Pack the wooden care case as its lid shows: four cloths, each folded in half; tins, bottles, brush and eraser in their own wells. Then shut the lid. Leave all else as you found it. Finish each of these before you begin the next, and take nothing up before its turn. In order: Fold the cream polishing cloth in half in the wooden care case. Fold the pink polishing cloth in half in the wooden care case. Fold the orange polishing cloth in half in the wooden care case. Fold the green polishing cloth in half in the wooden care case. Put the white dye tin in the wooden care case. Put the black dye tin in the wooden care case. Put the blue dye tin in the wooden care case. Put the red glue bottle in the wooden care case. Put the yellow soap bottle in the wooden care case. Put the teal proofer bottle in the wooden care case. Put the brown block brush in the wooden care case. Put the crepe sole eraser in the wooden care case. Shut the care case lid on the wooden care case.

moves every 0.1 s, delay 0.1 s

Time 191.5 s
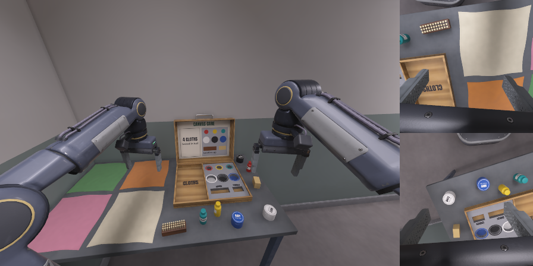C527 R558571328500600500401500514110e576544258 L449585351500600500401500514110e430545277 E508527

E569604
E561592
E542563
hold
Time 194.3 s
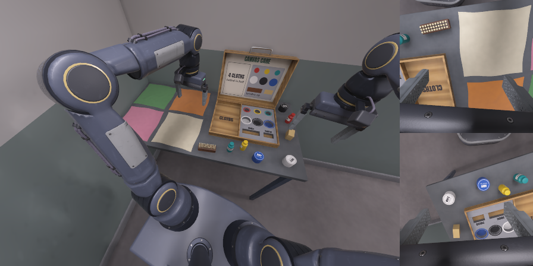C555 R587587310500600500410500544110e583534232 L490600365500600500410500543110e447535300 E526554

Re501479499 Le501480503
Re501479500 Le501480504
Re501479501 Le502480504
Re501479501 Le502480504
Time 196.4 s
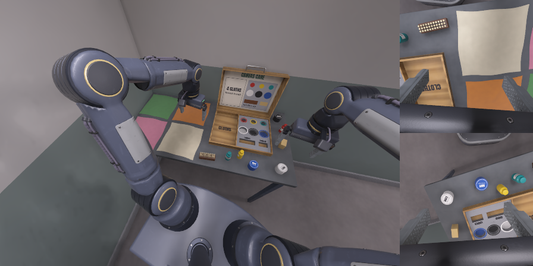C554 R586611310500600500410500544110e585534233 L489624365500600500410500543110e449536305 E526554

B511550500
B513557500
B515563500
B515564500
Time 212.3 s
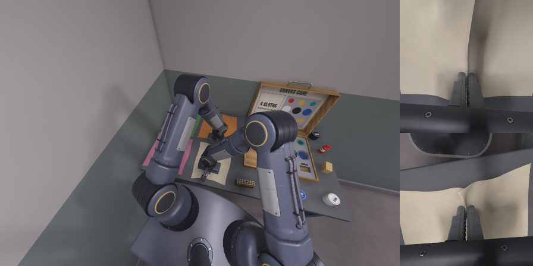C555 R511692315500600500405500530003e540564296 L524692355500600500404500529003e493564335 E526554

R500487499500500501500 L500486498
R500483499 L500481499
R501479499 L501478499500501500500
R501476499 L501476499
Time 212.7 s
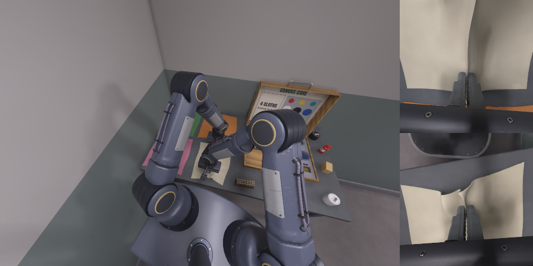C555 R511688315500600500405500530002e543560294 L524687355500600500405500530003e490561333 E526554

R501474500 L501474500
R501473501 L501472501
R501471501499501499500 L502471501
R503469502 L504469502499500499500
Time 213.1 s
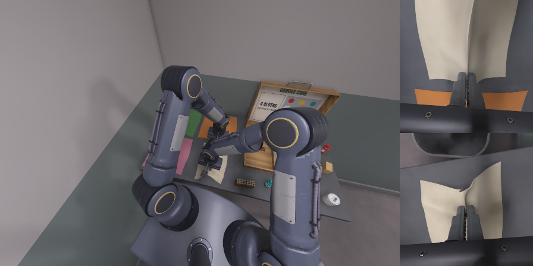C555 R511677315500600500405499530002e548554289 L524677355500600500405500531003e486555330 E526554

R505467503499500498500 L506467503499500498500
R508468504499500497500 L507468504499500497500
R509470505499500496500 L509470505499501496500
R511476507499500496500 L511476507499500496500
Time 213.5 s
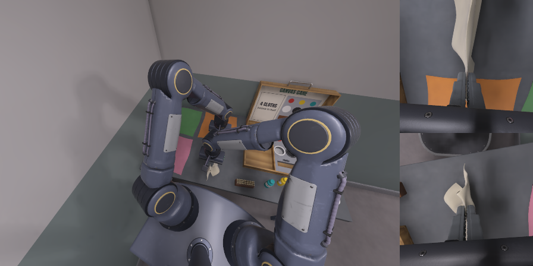C555 R513664317502600499405503531002e553548283 L526664357503600499405503531003e480549326 E526554

R513483508499500495500 L513482508499500496500
R520488510499499495500 L519487510499499495500
R527490512498499494500e511501501 L525489512499499494500
R534491514498499493500e513503502 L532491514498499494500
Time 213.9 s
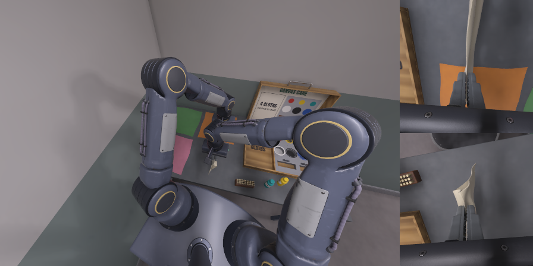C555 R519656321509600497405509530002e556546280 L532655361510600497405510531003e477548326 E526554

R539491516498498492500 L537492516498498493500
R544492516498498492500 L541493517498498492500
R545493516498498492500 L543493517498498492500
R545495514498498493500 L542495514498498492500
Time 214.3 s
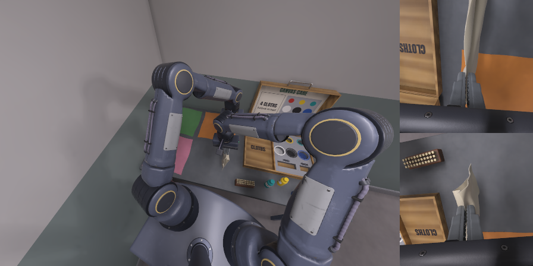C555 R535652328519598495406520527002e561547281 L547652368519598495406520528003e482554330 E526554

R545496512498498493500 L542496512498498493500
R541498508498499493500 L539497509498499493500
R539499506499499493500 L538498506499499493500
R539499504499499494500 L538499504499499494500
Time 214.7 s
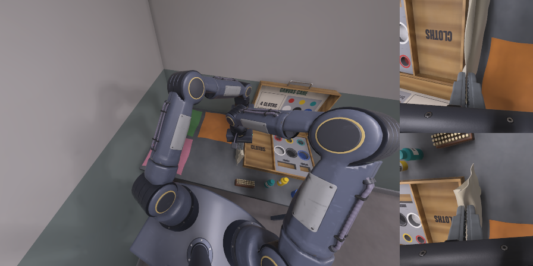C555 R553651333529595492408530524002e565548281 L564650373529595492408530525003e489562335 E526554

R539499502499499494500 L539499502499499494500
R541500501498499494500 L540500501499499494500
R541500500498499494500 L539500500499499494500
R540500499499500495500 L539500499499499495500
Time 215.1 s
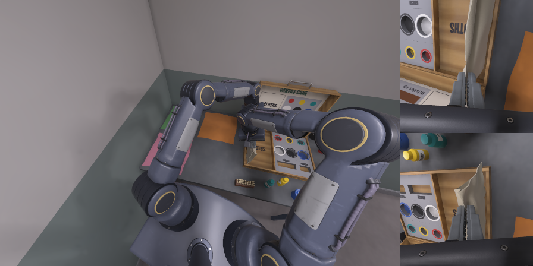C555 R570651335537592490410538522002e569548281 L580650375537592490410538523003e498571337 E526554

R538500498499500495500 L538500498499500495500
R536501498499499495500 L535501497499500495500
R532501498499499496500 L531501497499499496500
R527501497499500497500 L527501497499499496500
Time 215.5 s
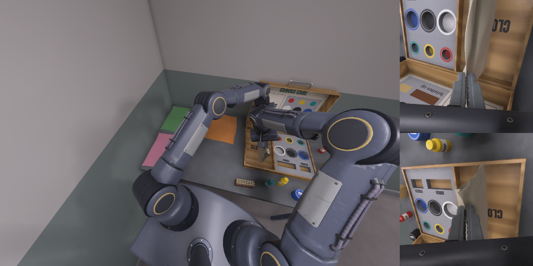C555 R586651334543589489413545521002e573549281 L596651375543589489413545522003e508581336 E526554

R524501497499500497500 L524501497
R519504497500500497500 L519504497500500497500
R515506497500500498500 L515506497
R510507497 L510507498
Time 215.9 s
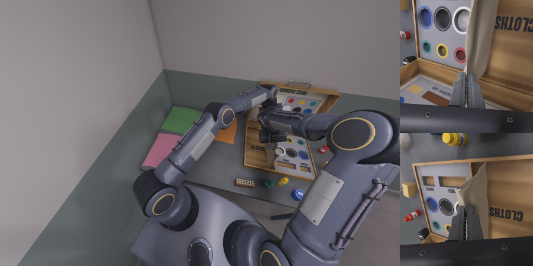C555 R597652334547587488415548520002e576550281 L607652374547588488415548521003e517591334 E526554

R507508498500500499500 L507507497500500499500
R505507498 L504507498
R502504499 L502504499
R501501499
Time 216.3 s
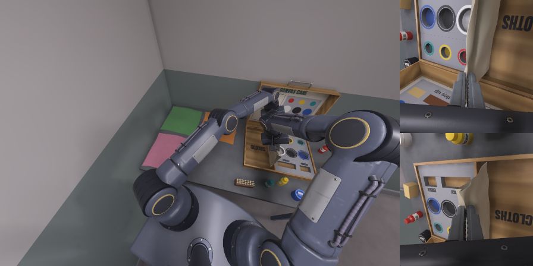C555 R601656333548587488415550520002e577552282 L611655373548587488416550521003e520598332 E526554

L499500498
R499499499
hold
hold
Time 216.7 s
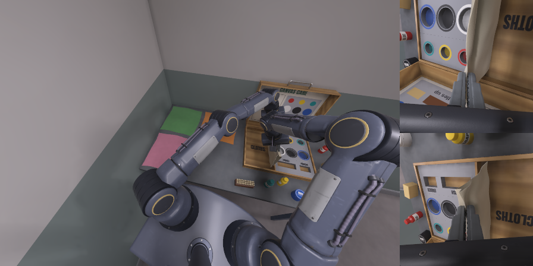C555 R601656333548587488416550520002e577552282 L611656373548587488416550521003e521599332 E526554

hold
L497499499
R498499500 L496499499
hold
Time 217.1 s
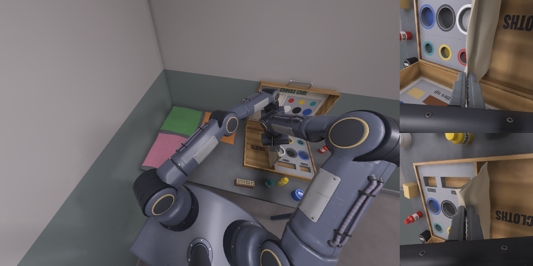C555 R601656333548587488416550520002e577552282 L611656373548587488416550521003e521598332 E526554

hold
hold
hold
hold
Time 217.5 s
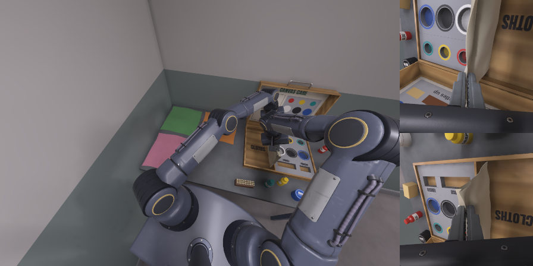C555 R601656333548587488416550520002e577552283 L610656373548587488416550521003e520598332 E526554

hold
hold
hold
hold
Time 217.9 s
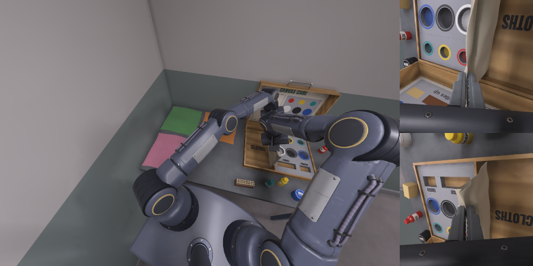C555 R601656333548587488416550520002e577552283 L610656373548587488416550521003e520598332 E526554

hold
R500501500 L499501500500500499500
R501503502500500499500 L501503502
R502505504500500498500e502508508 L502505504499500498500
R502507505500500498500 L502507504499500498500
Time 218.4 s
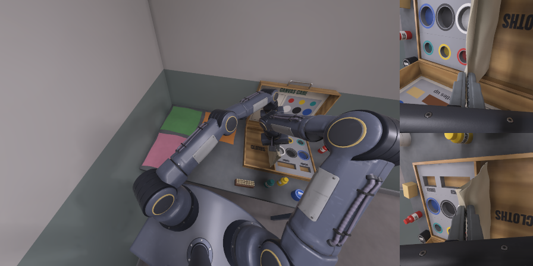C555 R601657334549587488416550520002e577553283 L611657374549586488416550521003e521600332 E526554

R502509504500500498500 L501509504500500498500
R502510504500500498500 L500510502500500498500
R500511502 L498510501
R497511501500500499500 L496512501e498506503
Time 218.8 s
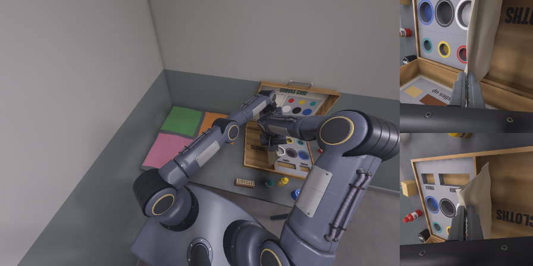C555 R602661336551585488417552520002e576556287 L612660376551585487417553520003e524610330 E526554

R493512501 L494512501e492494509
R490511502 L490512501
R489512502 L487511501
R488512502 L486512501
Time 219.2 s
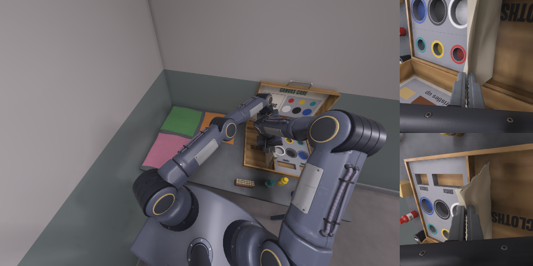C555 R600666337552585487418553520002e575559290 L610666377551585487418553520003e521608333 E526554

R488513502 L487512501
R487512502 L487512501
R487512501 L486511502
R486512502 L486512502
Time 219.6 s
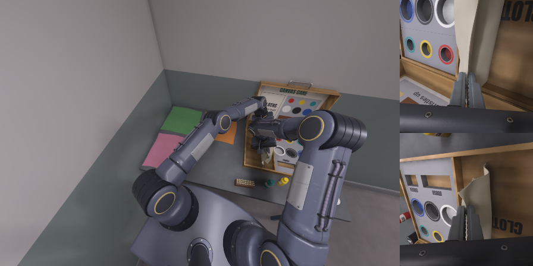C555 R595672338552585487418553520002e572563294 L605672378551585487418553520003e515603338 E526554

R486512502 L486512502
R487511502 L486511501
R487511502 L487510501
R487511502 L487510502
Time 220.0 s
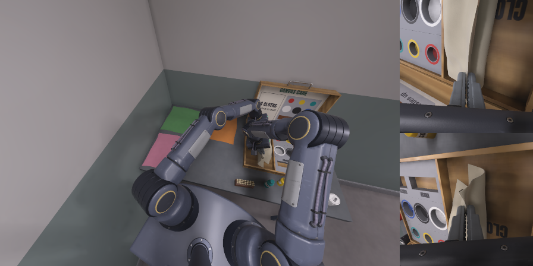C555 R590677339552585487418553520002e569566297 L600677379551585487418553520003e511602341 E526554

R487510502 L487510502
R488509502 L487510502
R488509502 L488510502
R489510502 L488509502
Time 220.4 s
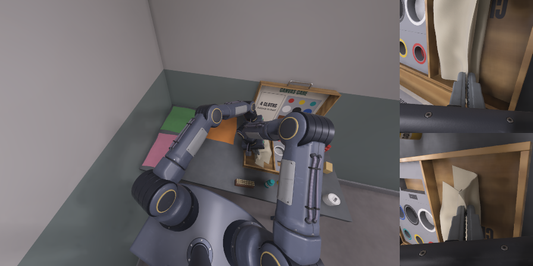C555 R585681340552585487418553520002e566570300 L595681380551585487418553520003e507602343 E526554

R489509502 L488508502
R490507502 L490506501
R492505501 L493505500
R495503500 L495503500
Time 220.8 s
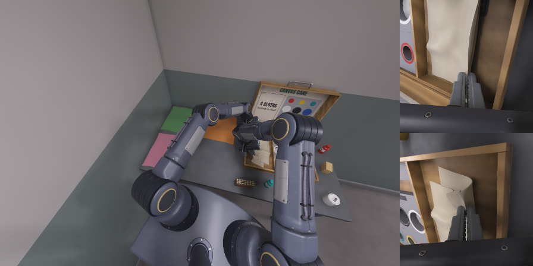C555 R581685341552585487418553520002e563573302 L590685382552585487418553520003e504602345 E526554

L497501500
R499500499
hold
hold
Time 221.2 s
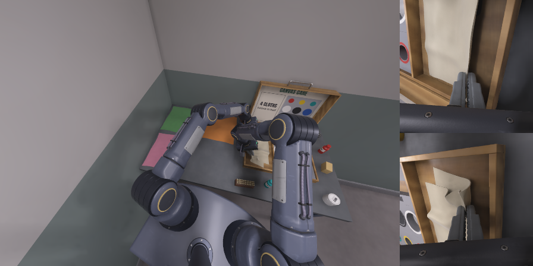C555 R579686341552585488418553520002e562574303 L589686382551585487418553520003e503602346 E526554

hold
hold
R501499499 L501499498
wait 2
R500500499
hold
R500499499500500500516 L499499499500500500516
R499499499 L498499500
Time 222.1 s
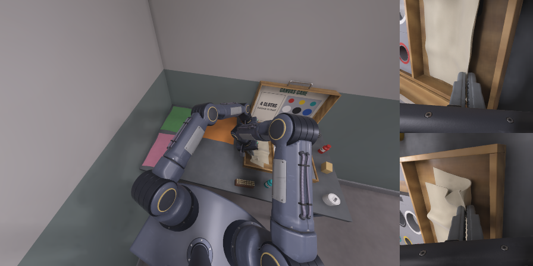C555 R579687341552585487418553520002e562574303 L589686382551585487418553520003e503602345 E526554

R498499499 L498499501500499500500
hold
R499499500 L499499499
R499498500 L498498499
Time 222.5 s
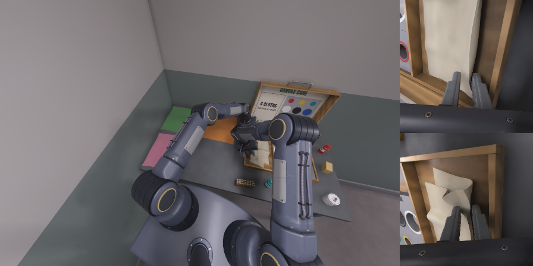C555 R579686341552585487418553520018e562574303 L589686382552585487417553519019e503602346 E526554

R498497500 L497497499
R496495500 L496495500
R494494500 L495494500
R493492501 L493491501
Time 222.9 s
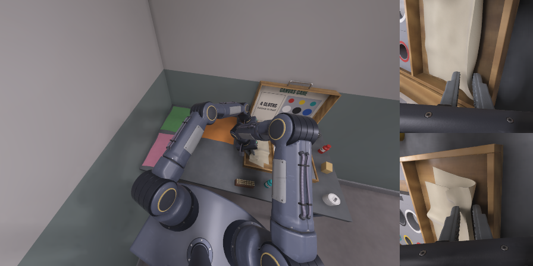C555 R578685342552585487418553520018e561574303 L588685382551585487417553519019e502601346 E526554

R491489501 L491489501
R489487502500500501500 L488487501
R487485502500500502500 L487485502500500501500
R486483502501500503500 L486483502501500503500
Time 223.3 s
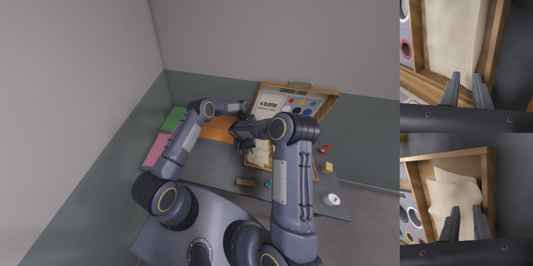C555 R575681343551585487417553520018e560571302 L584681383552585487417553519019e499597347 E526554

R485480501501500504500 L485480501501500505500
R486477500501500506500 L485477500501500506500
R487475499502500507508 L486474499502500507508
R488472498502500509500e518481484 L487472497502500509500
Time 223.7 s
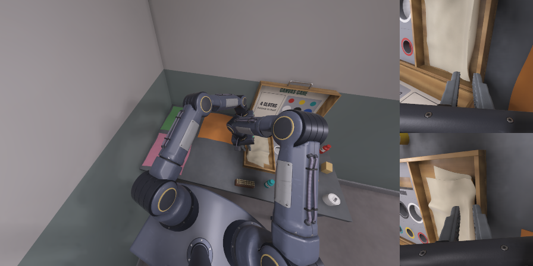C555 R569674344546588488414547520018e561566298 L579674384547588489415548520019e496588346 E526554

R488468497503500511517 L488468496503501512517
R490467496503501513500 L489467495503501513500
R490468495503500513505 L490468495503500513509
R493474495502500511500 L492474496503500511500
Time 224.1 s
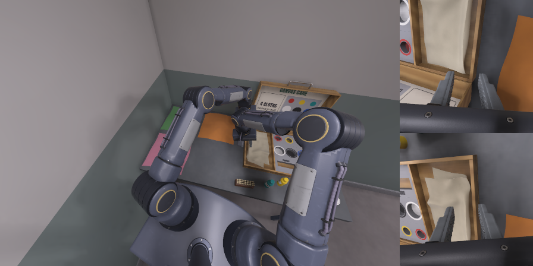C555 R564661343532594492408533522035e568557290 L573661383533594492408534522036e498578341 E526554

R494481496502500508500 L494481497502500509500
R497490498 L497489498501500505500
R498496499500500502500
hold
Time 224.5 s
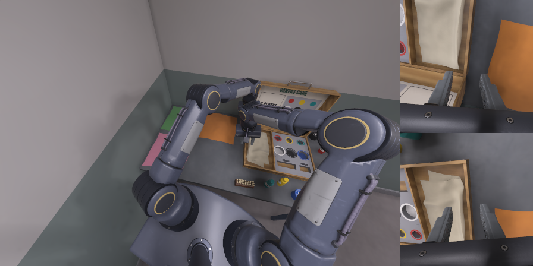C555 R561653342521598495405521523040e574552284 L571653383521598495405521522040e501573336 E526554

hold
R505501496501500501495
R511504492501501502487
R518507489501501504500
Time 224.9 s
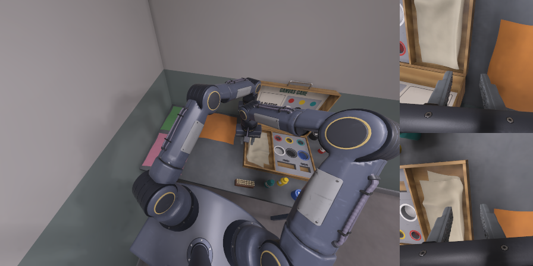C555 R562653341519598495405520522040e575552283 L571653382520598495405521522040e502573336 E526554

R522509487502500505488
R525511485502500505500
R525513483502500505492
R524515484501501505500
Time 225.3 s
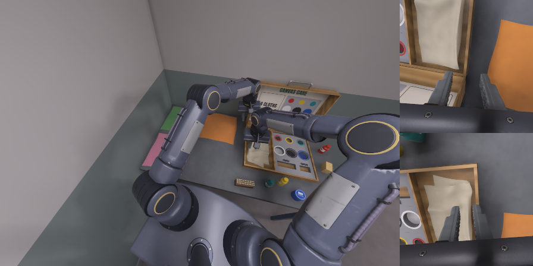C555 R571657337513599497404513524019e582551279 L571653383520598495405521522040e502573336 E526554

R523516485501501505500
R520517487501500505500 L499499499
R517518489501500504496
R515520490501500503500
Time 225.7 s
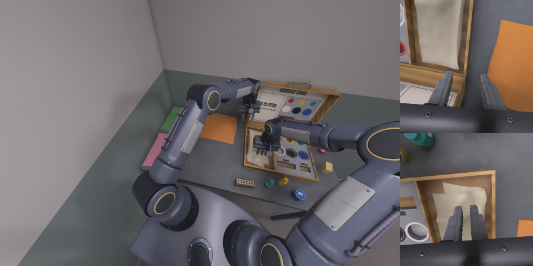C555 R580664331506600499403506524011e590552275 L571653383520598495405521522040e501573336 E526554

R513521491501500502495
R511522492
R510524492501500501500
R508526493500500502500
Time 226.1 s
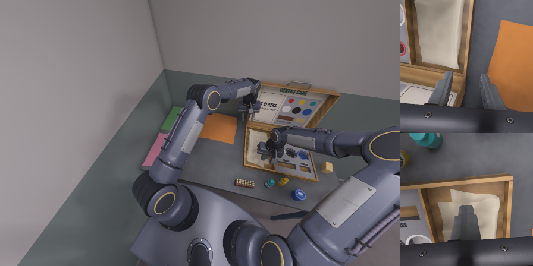C555 R586673327502600500403502525000e595556276 L571653383520598495405521522040e501573336 E526554

R507524494
R504522496
R501519498501500500500e506514508
R500516499
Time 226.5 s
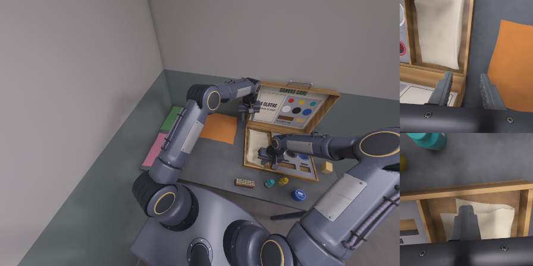C555 R589683325500600499403500524000e598562279 L571653382520598495405521522040e501573336 E526554

R500512499
R499508500
R499506500
hold
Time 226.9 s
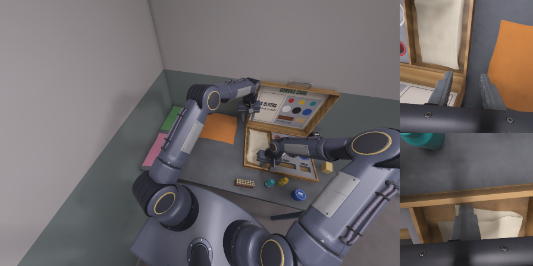C555 R589689325500600500403500525000e599565282 L571653382520598495405521522040e501573336 E526554

hold
hold
hold
R499499499
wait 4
R499500500500499500500
